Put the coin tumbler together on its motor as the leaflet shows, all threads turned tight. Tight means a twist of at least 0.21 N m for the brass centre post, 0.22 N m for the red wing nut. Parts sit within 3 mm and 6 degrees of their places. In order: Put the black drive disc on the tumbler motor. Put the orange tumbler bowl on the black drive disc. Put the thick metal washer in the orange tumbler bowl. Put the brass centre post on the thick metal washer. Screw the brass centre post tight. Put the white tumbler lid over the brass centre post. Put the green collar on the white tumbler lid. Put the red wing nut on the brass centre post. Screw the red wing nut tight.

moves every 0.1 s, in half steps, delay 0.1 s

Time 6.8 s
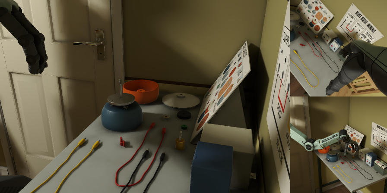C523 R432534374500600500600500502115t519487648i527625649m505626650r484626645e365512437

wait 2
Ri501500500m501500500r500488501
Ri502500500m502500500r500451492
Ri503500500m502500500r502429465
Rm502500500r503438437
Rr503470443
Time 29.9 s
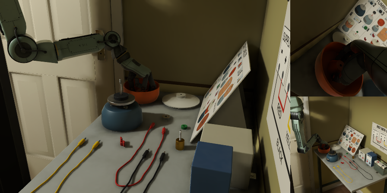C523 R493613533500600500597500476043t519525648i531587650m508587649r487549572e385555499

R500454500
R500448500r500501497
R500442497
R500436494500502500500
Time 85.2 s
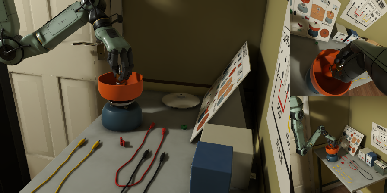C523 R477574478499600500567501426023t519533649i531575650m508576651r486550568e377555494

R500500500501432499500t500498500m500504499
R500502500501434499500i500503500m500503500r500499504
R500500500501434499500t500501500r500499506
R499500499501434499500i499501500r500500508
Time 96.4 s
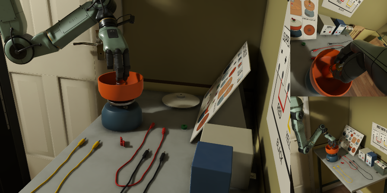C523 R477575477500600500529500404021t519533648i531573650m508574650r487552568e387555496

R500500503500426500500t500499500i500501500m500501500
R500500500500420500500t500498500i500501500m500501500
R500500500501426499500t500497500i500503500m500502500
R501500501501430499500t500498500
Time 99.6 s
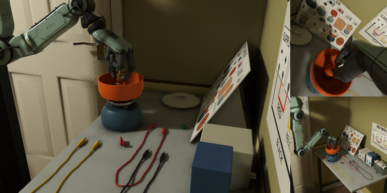C523 R477575477499600500589501454020t518535649i530574650m508574650r487550569e372555494

R501498501500574500500
R501498501499580501500
R503498503499580501500t502507498i500496499m500496498r500501500
R503498503499552501500t501503500i500499500m500498500
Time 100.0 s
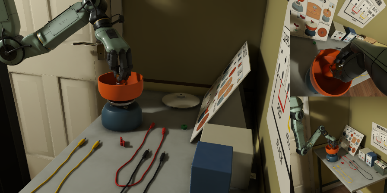C523 R476575477499600500550501413020t519535649i530575650m508574650r487551568e381555495

R501498501499512501500t500499500i500501500m500501500r500499500
R501498501500468500500r500499500
R501498501500432500500t501499500i500501500
R500500500500422500500t500499500i500501500m500501500
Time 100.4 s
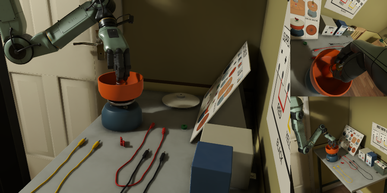C523 R477575478499600500539500408023t518534649i531576650m508576650r487550568e384555495

R500500500501424499500t500497500i500503500m500502500
R500500500501428499500i500504500m500504500
R500500500501432499500i500503500m500503500
R500500500501434499500t501500500i500502500m500503500r500499505
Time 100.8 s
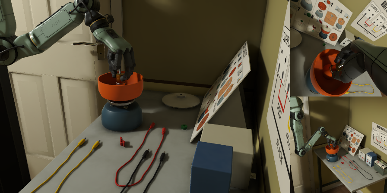C523 R477574478499600500583501445027t519531649i531578650m508578650r487550568e373555494

R500500500501434499500r500499506
R499500499500434500500i500501500r500500508
R500500500500434500500r500499507
R500500500501432499500r500499506
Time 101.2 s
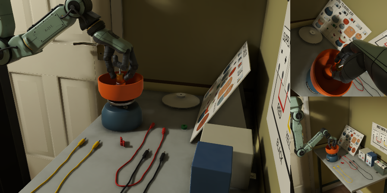C523 R477575478499600500600501493030t519531649i531580650m508580650r487549573e372555494

R500500500503428500500
R501500499501426501500
R501500499501420501500t500504500i500498500m500496500r500500501
R500500500501412501500t500505500i500496500m500495500
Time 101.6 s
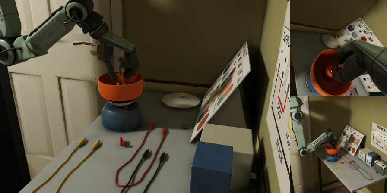C523 R477574478500600499589500546030t519531649i531580650m508581650r487548579e382555490

R501500499501422501500t500505500i500496500m500495500
R501500499501460501500t499500500i500496500m500494500
R500500500500490503500i500496500m500495500
Ri500496500m500494499
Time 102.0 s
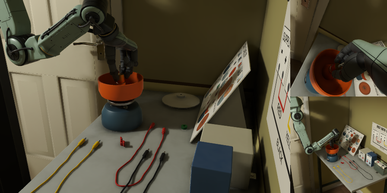C523 R477574477501600500555500584023t520533649i531576650m508575650r487548580e394553484

Ri500495500m500500499
Ri500498500
R499500499501502501500t501507499m500497499r500500499
R499500499500532500500t501510498i499498499m500494499r500500497
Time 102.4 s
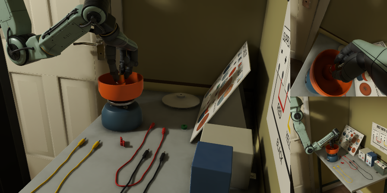C523 R477574478500600500555500584022t519532649i531573650m508573650r487548580e395553484

R499500499499570501500r500500496
R497500500500586500500t501509498i499496498
R499500501499584499500t501510498m499494498r500500496
R499500501499578499500t502511497i499495498
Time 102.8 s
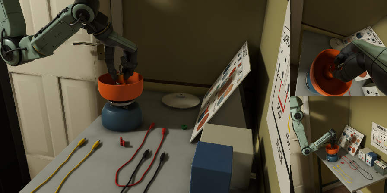C523 R477574478499600501584501554020t519534649i531574650m509573650r487548576e385555489

R499500501499572499500m499493497r500500497
R499500501499570499500r500501497
R499500501499568499500r500501497
R499500501499566499500r500501497
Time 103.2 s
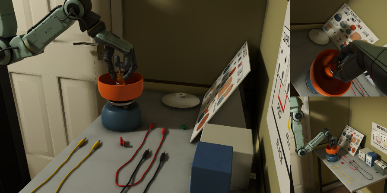C523 R477575477499600501600501500019t519534649i530573649m508572650r487549572e373555494

R499500501497566500500r500501497
R499500501499566501500
R500500503500568500500
R500500503500570500500r500502499
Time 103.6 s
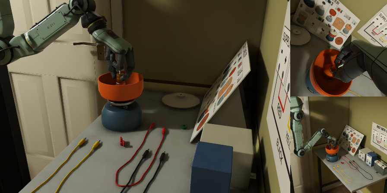C523 R477575477499600500587501451019t519535649i531574650m508572650r487550569e372555494

R500500503499574501500
R500500503499580501500
R500498503499578501500t501507498i500496499m500496498
R501498501499544501500t500502500i500499500m500499500r500499500
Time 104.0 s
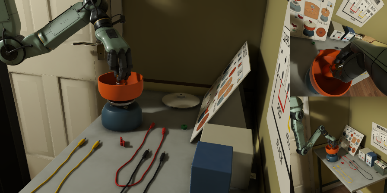C523 R476575477500600500547500412019t519535649i530574650m508572650r487552568e381555495

R501500501501502501500t500499500i500501500m500501500
R500498503501460501500
R500500503500428500500t501499500i500501500m500501500
R501500501500422500500i500501500
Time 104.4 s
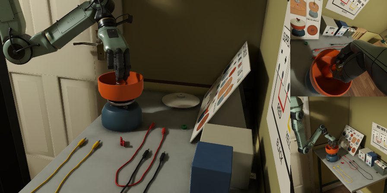C523 R476574477499600500542501409022t519533649i531575650m508574651r487551568e384555495

R500500500500426500500t500497500i500504500m500503500
R500500500501428499500t500496500i500504500m500504500
R500500500501432499500t500497500m500504499
R500500500501434499500t501500500m500503499r500499504
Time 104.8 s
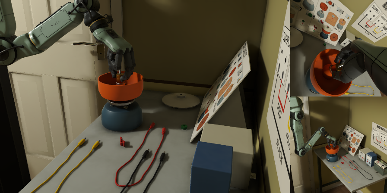C523 R477575478499600500585501447028t519531649i531578650m508577651r487551568e373555494

R500500500501434499500t500502500i500501500m500503500r500499506
R500500500501434499500r500499506
R500500500501434499500t500501500r500499507
R501500499500432500500m501500500r500499506
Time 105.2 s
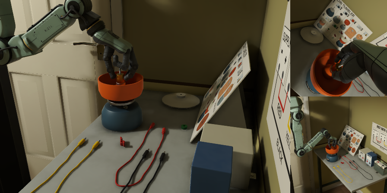C523 R477575478499600500600501496030t519531649i531580650m508581650r487550573e373555494

R501502499501428501500r500499505
R500500500501424501500t500501500m500499499
R500500500501418501500t500504500i500496500m500495499
R500500500501412501500t500505500i500495500m500494500
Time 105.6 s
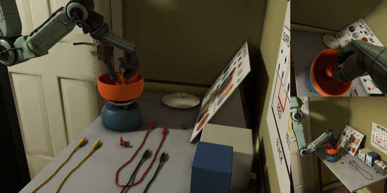C523 R477575478500600499587500549030t519532649i531580650m508581650r487549579e382555490

R501500499501430501500t500502500
R501500499501466501500t500499500i500495500m500495500
Rt500499500i500495500m500495500
R499500501500500503500i499500500m500495500
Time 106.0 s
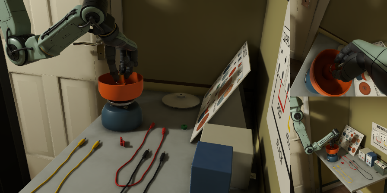C523 R477575477501600500554500584023t520533649i531575650m508574650r487549580e394553484

Rt500504499i499499499m500499499
R499500499500522503500t500509498i499498499m500499498r500500498
R499500499500562500500t501512497i500495499m500497498r500500496
R497500500499584499500
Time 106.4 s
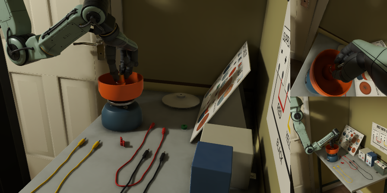C523 R477574478499600500560500580021t519533649i530574650m508573650r487549579e393553484

R496498502499584499500m499496499r500500496
R499500501500580500500i499495498m499495498r500500497
R499500501500574500500t504509498r500500497
R499500501499570499500r500501497
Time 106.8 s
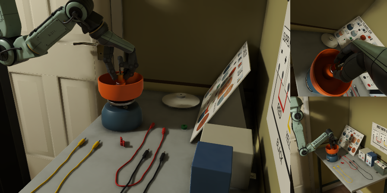C523 R477575477499600501595501530019t518535648i531574650m508573650r487549574e379555492

R500500503499568499500
R500498503499568499500r500501497
R500498503497566500500
R500498503499552499500r500501497
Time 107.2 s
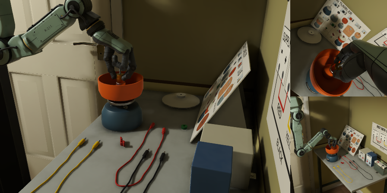C523 R477575477499600501597501477019t518535648i531574650m508573650r487550571e371555494

R500498503499528499500
hold
Rr499501499
hold
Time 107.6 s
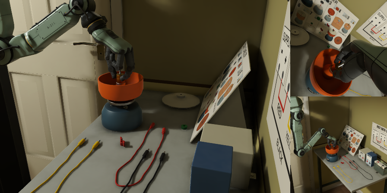C523 R476575477500600500589500454019t518535648i531574650m508573650r487551568e371555494

Rt505516496i498492498m500492497
Rt506525492i498487496m500488495r500500501
R500498503500508500500t506528491i498485495m500486494
R502498504500526500500r501500500
R503498506500538500500i497485495r500500499
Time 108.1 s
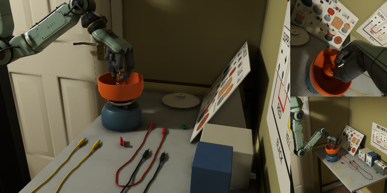C523 R476575477500600500588500452018t518536648i531574650m508572650r486551568e371555494

R503498506500542500500
R503498506500542500500t508528490m498485493
R502498504500542500500
R502498504500544500500
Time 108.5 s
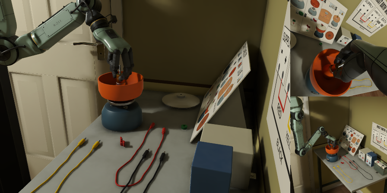C523 R476575477500600500570500428017t517536648i531573650m508573650r486551567e375555494

R503498503500544500500
R503498503501544501500
R503498503500544503500
R503498503499536501500
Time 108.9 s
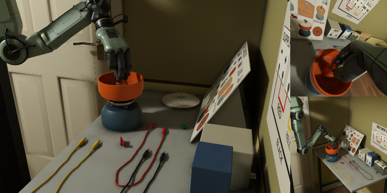C523 R476575478500600500543500410017t517537648i531573650m507572650r486551567e383555495

R503498503500518500500t511527490
hold
hold
R501498501500498500500t507516496i498492497m500492496
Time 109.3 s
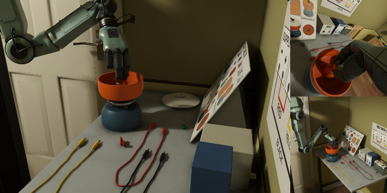C523 R477575478500600500528500404017t516537648i531573650m507573650r486551567e387555496

R501498501500490500500t500501500i500499500m500499500
R501498501500466500500t499500500i500501500m500501500
R501500501501442501500t500499500
R501500501501432501500i500501500m500501500
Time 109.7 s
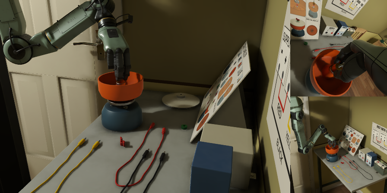C523 R477574478500600500540500408020t516535648i531574650m507573650r486551567e384555495

R500500500501434499500t500499500m500501500
R500500500500460497500t500496500i500504500m500504500
Rt502494500i500507500m501508500r500498505
R499500501500498500500t503495500r501497508
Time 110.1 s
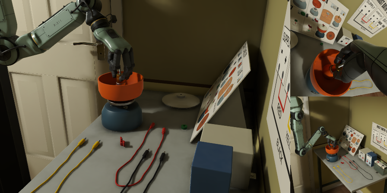C523 R477574478499600500575501434023t516533648i531576650m507576650r486551567e375555494

Rt504504500i500496500m501497500r501498512
R500500500i500494500m501495500
Rm501494500
Rt500505500i499494499m500495499
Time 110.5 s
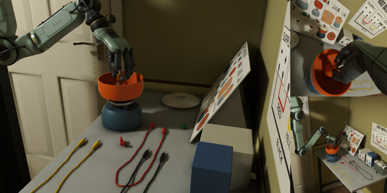C523 R477574478499600500576501435025t519533648i531576650m508578650r487549579e374555494

Rt500499500i499494500m500494500
Rt499500500i499499500m500499500
Rt501511497i499495498m500495497r500500498
Rt502523493i498491496m499491495r500500496
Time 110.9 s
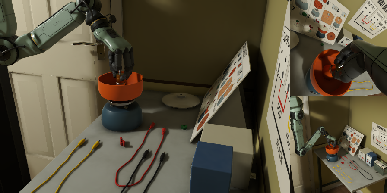C523 R477574478499600500576501435022t519533649i531573651m508575651r487549580e375555494

R499500501500504500500t503529490i498487495m499487494
R500500500500522500500r500500496
R500500500500540500500t503527491i498486495m500486494r500500497
R500500500500548500500r500500497
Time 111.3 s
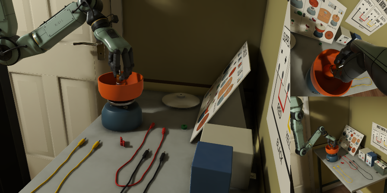C523 R477574478499600500568501426018t518537648i531572650m508575650r487549575e376555494

R499500499500550500500t506527491m499485494r500500497
R499500499499550501500t508527491i498488496r500500497
R497498500499548501500t510527491i498489496r500501497
R497498500500530500500t512527491m499484493r500501497
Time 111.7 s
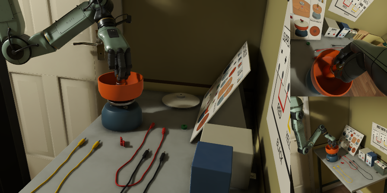C523 R477574478500600500536500407016t513537647i531570649m508575650r487549572e384555495

R499498499501510501500
Rt513526491r499501498
hold
R500500500500500500500
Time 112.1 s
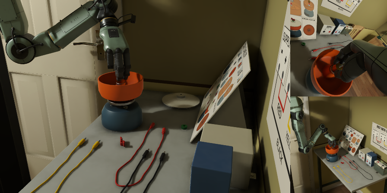C523 R477574478500600500528500404016t514537648i532570649m508575650r486550569e388555496

Rt514527491r500501499
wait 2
Rt513523493i497490496m499486494
Rt506510498i499496499m500494498
Rt500499500i500501500m501500500
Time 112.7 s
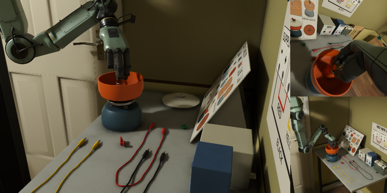C523 R477574478500600500529500404016t514537648i532570649m508575650r486552568e387555496

Rm500501500
Ri500501500
Rt501500500i500501500m499501500
Rt501498500i500502500m500502500
Rt502495500i500507500m500505500r500499503
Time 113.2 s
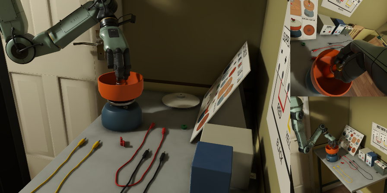C523 R477574478500600500528500404021t513535648i532573650m508578650r486552568e388555496

Rt505495500i500509500r500499506
Rt504498500i499507500m500502499r500499506
R500498500t504500501r500499507
R500488500i499500501m500499500r500499506
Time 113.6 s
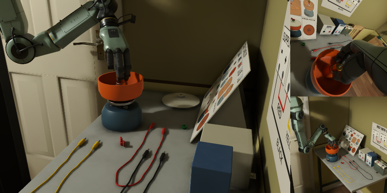C523 R477574478500600500528500404031t518531648i532581650m508582650r486550573e388555496

R500476500500498500500i499499500r500498505
R499464499500488500500
R499456499500480500500
R500456500500476500500r500500501
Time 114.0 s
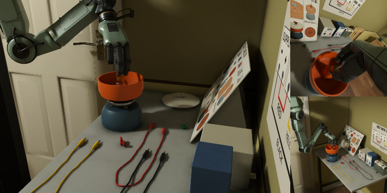C523 R477568478500600500534500406030t519531649i531580650m508581650r486548579e389554496

R500460500500478500500
R500476500500486500500
R500492500
hold
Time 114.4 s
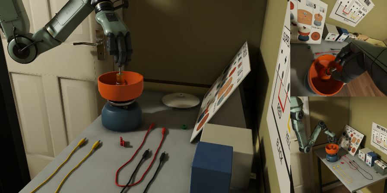C523 R477561478500600500546500411030t519531649i531580650m508581650r486548580e390554496

hold
Ri500502501
Rt500492502i499511503m500492494
Rt500477502i497525503m499478477
Rt500464500i491537499m499474458
Rt501468498i493530497m499482454
Rt501476496i493521495m501493464
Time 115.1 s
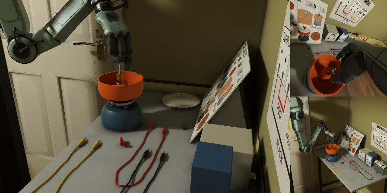C523 R477561478500600500546500411052t519511651i528605653m507560627r486548580e390554496

Ri496509497
Rm501499492
hold
hold
